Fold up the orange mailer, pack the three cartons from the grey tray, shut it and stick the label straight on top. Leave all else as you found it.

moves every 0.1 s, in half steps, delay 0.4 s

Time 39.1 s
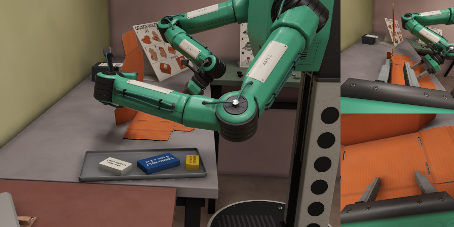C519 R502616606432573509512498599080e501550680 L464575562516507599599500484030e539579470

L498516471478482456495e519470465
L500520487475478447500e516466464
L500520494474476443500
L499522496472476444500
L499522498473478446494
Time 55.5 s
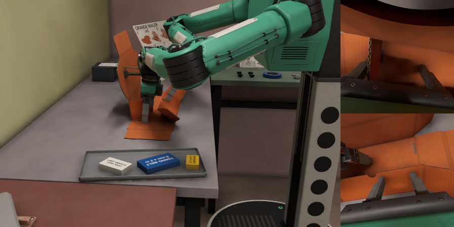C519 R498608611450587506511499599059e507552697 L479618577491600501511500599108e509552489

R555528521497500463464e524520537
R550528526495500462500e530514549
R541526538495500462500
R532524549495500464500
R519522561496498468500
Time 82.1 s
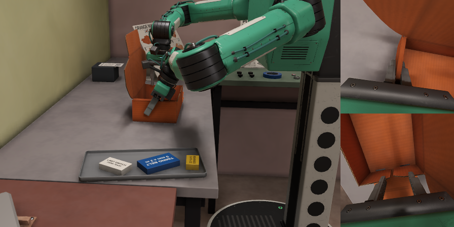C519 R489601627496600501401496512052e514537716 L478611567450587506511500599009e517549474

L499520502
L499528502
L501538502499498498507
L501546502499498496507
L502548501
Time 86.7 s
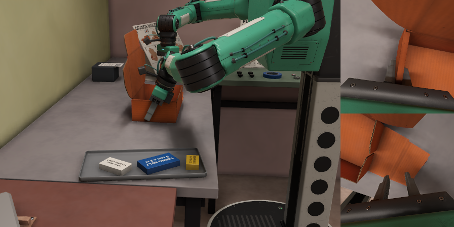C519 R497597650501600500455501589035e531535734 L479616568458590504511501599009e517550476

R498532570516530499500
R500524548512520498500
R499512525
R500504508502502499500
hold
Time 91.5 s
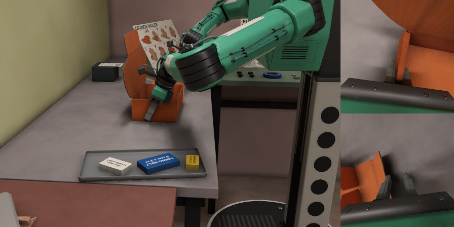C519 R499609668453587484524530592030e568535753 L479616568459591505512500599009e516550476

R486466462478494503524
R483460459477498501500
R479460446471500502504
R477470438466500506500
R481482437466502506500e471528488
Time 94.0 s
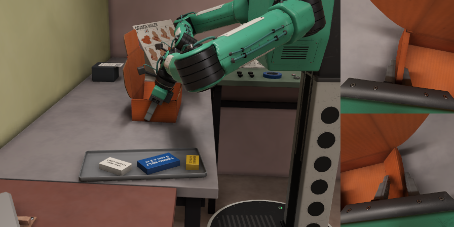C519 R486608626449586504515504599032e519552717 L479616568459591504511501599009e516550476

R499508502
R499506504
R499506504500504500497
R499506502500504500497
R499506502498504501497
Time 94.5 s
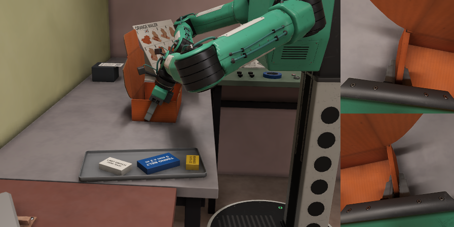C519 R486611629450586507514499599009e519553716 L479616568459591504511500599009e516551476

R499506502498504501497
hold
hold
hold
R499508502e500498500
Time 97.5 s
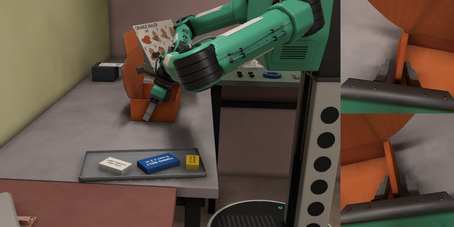C519 R486615629454589508514499599035e519554716 L478616568459591504511501599035e516550476

R541424496496498474500e492462507 L542426495499500484500
R543424497493498464500e495460510 L548420494496500472514
R535420500494490468500e497454518 L537432476495504470500
R523412506495476478500 L516450451496510474529
R515420508496466489500 L500470425496514480500
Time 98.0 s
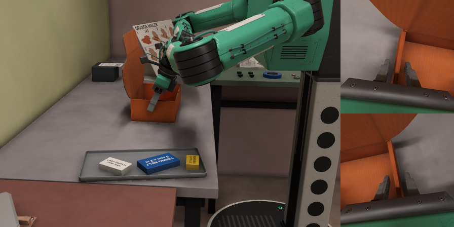C519 R492604628461592506514499599035e518550716 L483605568462592504510500599035e516546475

R510436512496460495504 L489484409496518489500
R507450515499456498500 L483494405498518492500e561476433
R507456515499454498500 L479498404498516494500
R504462513498454499500 L471500404496516495500
R503466516498456499500 L465500406496516493500
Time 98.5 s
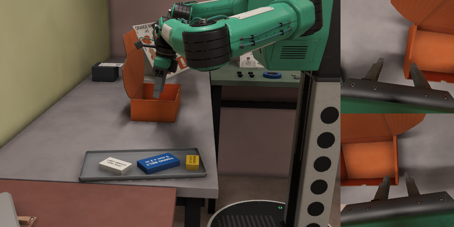C519 R499583629480598497495502600035e518538721 L488591555483599502519501598064e520535467

R499468517498456499500 L458500412498514492500
R495470516499456498500 L453500414498514494500
R484474515499456498500e513484515 L446500418496514495500
R474474516498454499500 L442500420496512495500
R462476518498454499500 L437502425497512497500
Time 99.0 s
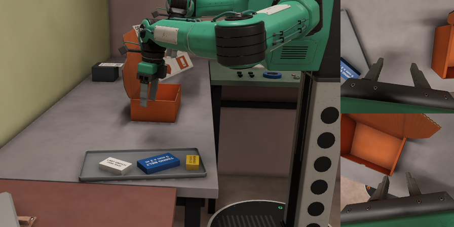C519 R500572633485598488454504589039e524531729 L480590529490599503534501594064e536531452

R454478520499456498500 L436504428497510497500
R448480520499456498500 L433504431497510497500
R441484520499454498500 L429504432499510496500e470496520
R436488517497454497500 L428504434499508496500
R432490519499456496500 L426504437498508499500
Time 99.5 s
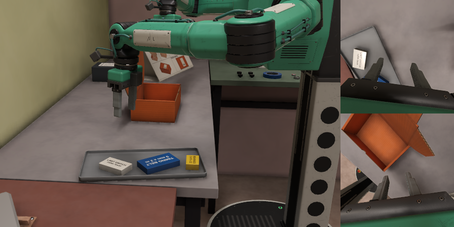C519 R492565638494598482422507562039e528528732 L465591507495600502545501589064e540529449

R440492516499462498500 L435504447498506499500
R454494512500472500500 L452502460498504499500
R475498508500484500500 L475500479498504501500
R493498504 L492498494
hold
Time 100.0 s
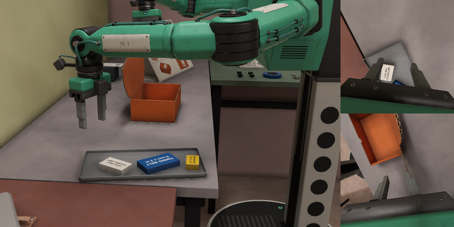C519 R475561643506598481404511525039e524528729 L445593489499600501552499585064e533529454

hold
hold
hold
R502500501
R506498505
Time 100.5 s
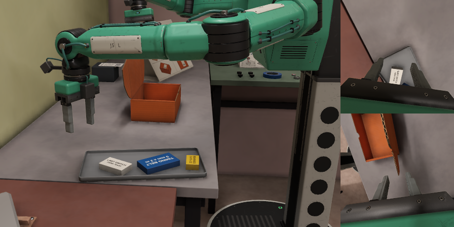C519 R470561644509598481402512515039e521528726 L440593485500600500554500584064e529530457

hold
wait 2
R501500502500498500500
R499500502 B499500500
R497498503 B497501500
R493498504 B495502500
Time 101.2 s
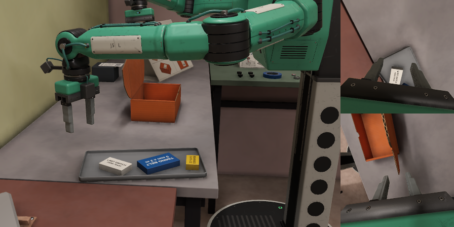C519 R471561644509598481402512515039e521528726 L440593485500600500554500584064e529530457

R489498505 B493503500
R484498509 B491504500
R482498510e494496494 B489504500
R480498510e494496494 B488504501
R476498511e491496490 B487505501
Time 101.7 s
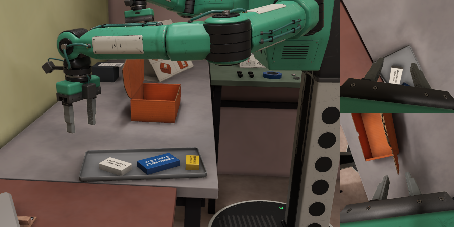C519 R470561645509598481402512515039e522528725 L441594485500600500554500584064e530530457

R474500512 B486505501
R472498511 B485505500
R472498513 B485506501
R473498514 B485506501
R474500512501502502500 B485505500
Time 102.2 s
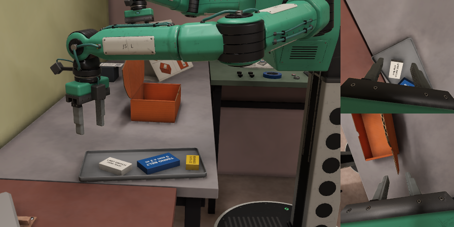C519 R470561645509598481402512514039e527527722 L448593482500600500554500584064e536530454

R474500512 B486505500
R477500513 B487505501
R478498511 B488505501
R481498508 B490504500
R486498508 B492503500
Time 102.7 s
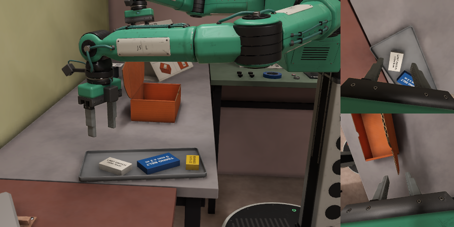C519 R470561645509598482402511515039e532527716 L456594479500600500553500584064e544530451

R490500507 B493502500
R492500507 B495502500
B497501500
hold
hold
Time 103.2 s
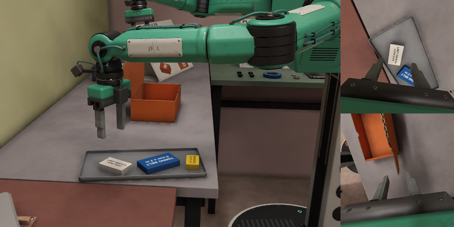C519 R470561645508598482402511515039e537527712 L462594476500600500553500585064e550530449

hold
L503518497
L504540493
L506562492
L505570494500502500497
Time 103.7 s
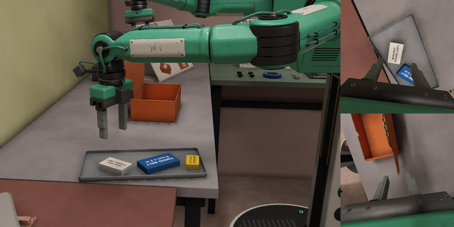C519 R470561645508598482402511515039e538527711 L463594476500600500553500585064e552530448

L503560497
L502542499
L502532501
L502528501
L502522501
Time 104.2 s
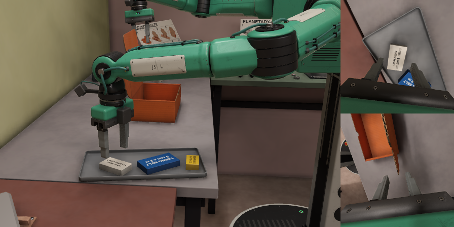C519 R470561645508598482402511515039e538527711 L464608474500600500554500584064e552535449

L502516501
Le492500507
hold
hold
L502498499500500500497
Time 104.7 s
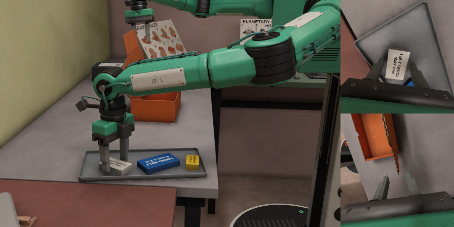C519 R470561645508598482402511515039e538527711 L464615474500600500554500584061e551539450

hold
L501498502500500500497
hold
L502496501500500500497
hold
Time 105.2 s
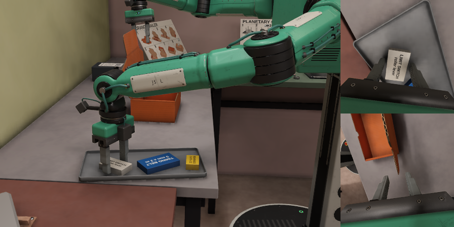C519 R470561645508598482402511515039e538527711 L464617474500600500554500584058e551539451

L502498499501500502497
L502498501
L502498501500500500497
hold
L502498501500500500497
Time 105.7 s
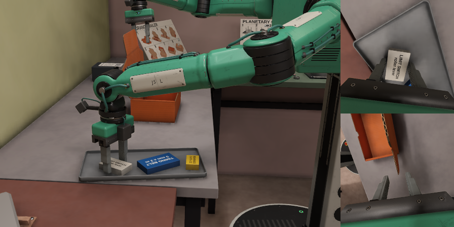C519 R470561645508598482402511515039e538527711 L464617474500600500554500584049e551539451

hold
L502494499500500500497
L502482499
L503466503
L508446512500498500500
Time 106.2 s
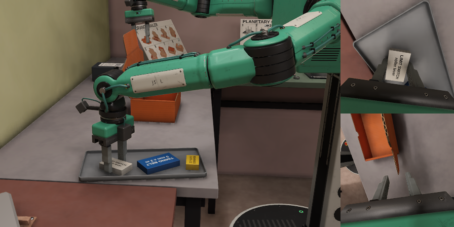C519 R470561645508598482402511515039e538527711 L464617474500600500554500584044e551539450

L514432525500496500500
L524434551500492500500
L533444574500488500500e498478499
L537456587500488500500e491482505
L538464591500488500500e484490511
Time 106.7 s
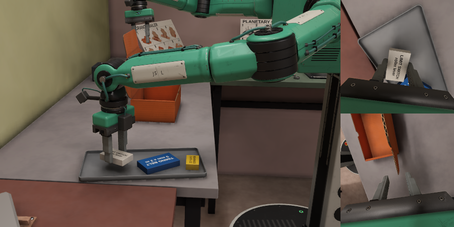C519 R470561645508598482402511515039e538527711 L464608476500600500553500585044e552537449

L539472595499488498500e480496517
L537476595500488500500e477496520
L537478595500486500500
L537482595500488500500
L533484597502488499500
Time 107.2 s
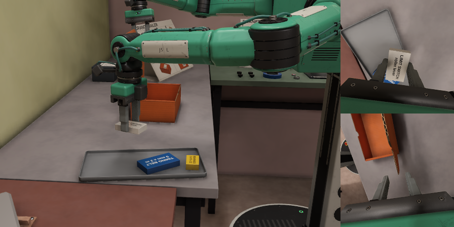C519 R471561645508598482402511515039e538526711 L473596496499600500544500590044e553532448

L531486597502488499500
L529488598500488500500
L528490600500490500500e457502551
L524494601500490500500e453498558
L520496601500490500500
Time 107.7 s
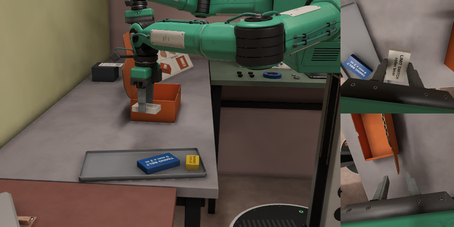C519 R470561645508598482402511515039e538527711 L482591522499600500533500594044e546531454

L518496601502492499500
L516496602502494499500
L514498600500494500500
L512498601500492500500e460504583
L512498603500492500500e465502584
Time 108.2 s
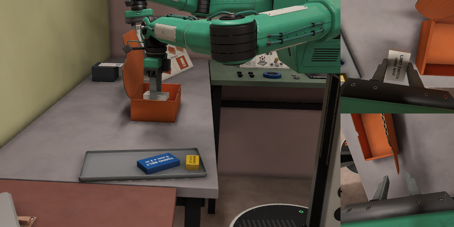C519 R470561645508598482402511515039e538527711 L487590550499600500524501597044e535532468

L512498603501494502500e468506589
L510500602501496502500e473506590
L507500600502496499500e477502590
L505500601502494499500
L504500597
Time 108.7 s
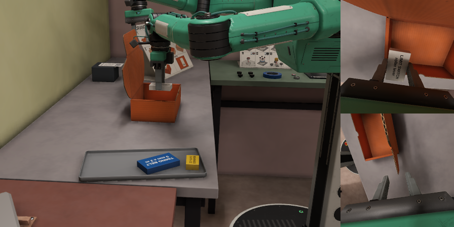C519 R470561645508598482402511515039e538526711 L490590578500600499517501599044e524533489

L505500578501496502500
L504498555
L502498529
hold
hold
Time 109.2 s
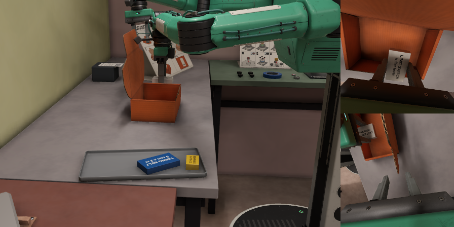C519 R470561645508598482402511515039e538526711 L491591605500600500513500599044e518534514

hold
hold
hold
L503496497
L505496494
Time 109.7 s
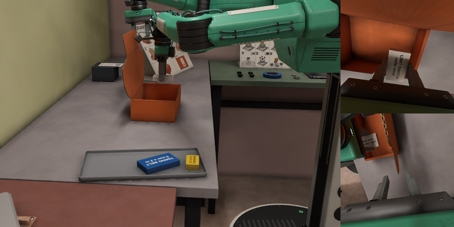C519 R470561645508598482402511515039e538526711 L491591610500600500512500599044e518535521

hold
hold
hold
L500522500
L496548501
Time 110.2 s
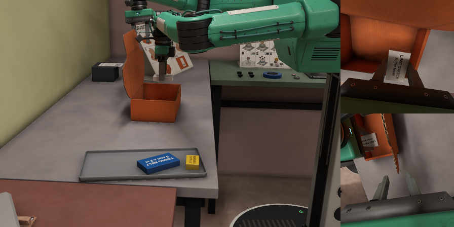C519 R470561645508598482402511515039e538526711 L492590610500600500512500599044e518535521

L496572501e505534511
L496582501500502500500
L499570502
L498552501
L499538498
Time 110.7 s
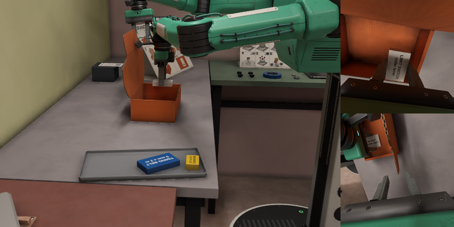C519 R470561645508598482402511515039e538526711 L491597610500600500512500599044e518538522

L501530498
L501522498
L501514498500500500509
L502506499
hold
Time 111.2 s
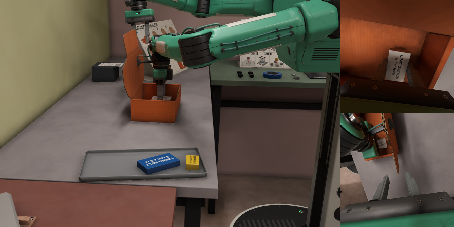C519 R470561645508598482402511515039e538526711 L490614611500600500513500599044e520546524

hold
L503494497
L503482497
L501466498
L504446499e493468496
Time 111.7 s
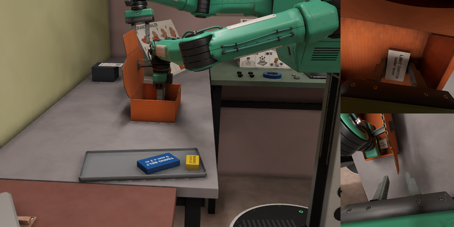C519 R470561645508598482402511515039e538526711 L490617611500600500513500599053e520548524

L508428498
L513414494
L518414484500498500500
L521444452500492500500
L520480415500488500504e506492417
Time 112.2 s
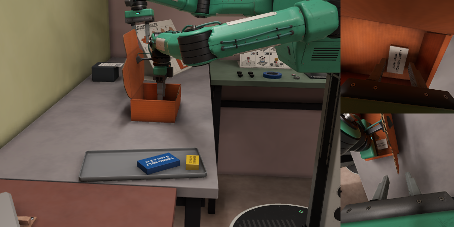C519 R470561645508598482402511515039e538527711 L490608611500600500513500599053e519544524

L514498393500486500500e514500400
L507502391500484500500e519502402
L504502394499484498500e524500405
L502502395499484498504
L501500393500484500500
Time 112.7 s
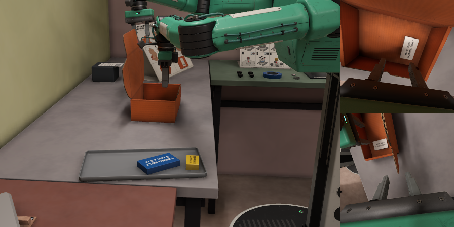C519 R470561645508598481402511515039e538526711 L495594598499600500507500600057e519537512

L501502393500484500500
L499502394500484500500
L497502394500484500504e545494420
L497502394500486500500e546490425
L498500396499486498500
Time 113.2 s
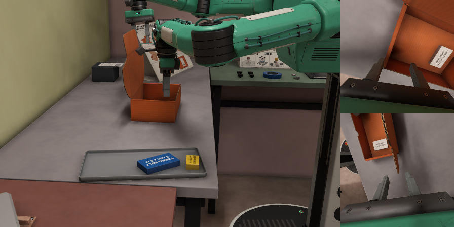C519 R470561645508598481402511515039e538527711 L495595570499600500492500600061e526537485

L498502396499484498500
L497502394500484500504
L497502394500484500500
L495502395498484501500e555490446
L496502397498484501500e551486453
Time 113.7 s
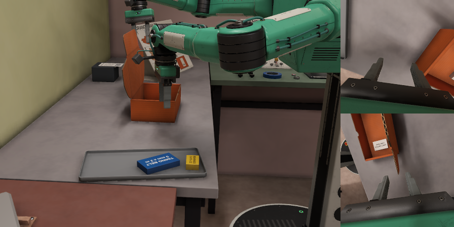C519 R470561645508598482402511515039e538526711 L494595544500600500479499598065e539536463

L496502397500484500504
L496502397500484500500
L494502395500484500500
L494502397500484500500
L495502401500486500503
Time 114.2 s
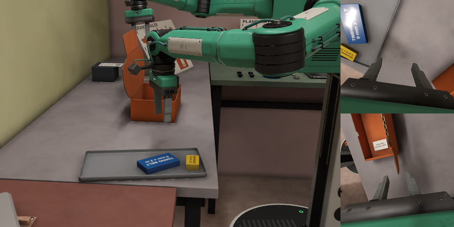C519 R470561645508598482402511515039e538527711 L493597513500600500463500593073e555533446

L497502420498488501500e528490483
L499500442498490501500
L499498469
hold
hold
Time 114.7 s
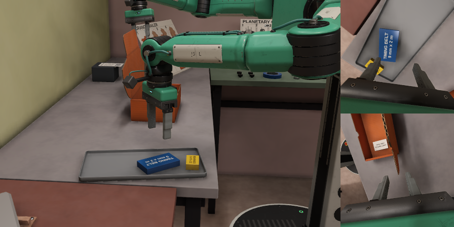C519 R470561645508598482402511515039e538527711 L491598485500600501450499587076e569532437

hold
hold
hold
hold
L501498504
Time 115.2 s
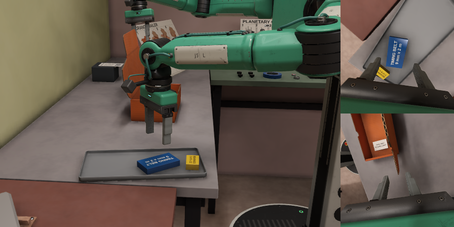C519 R470561645508598482402511515039e538527711 L491598479500600500448500585076e572531435

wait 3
L504516499
L505536496
L503548495500502500500
L501550496
L502544499
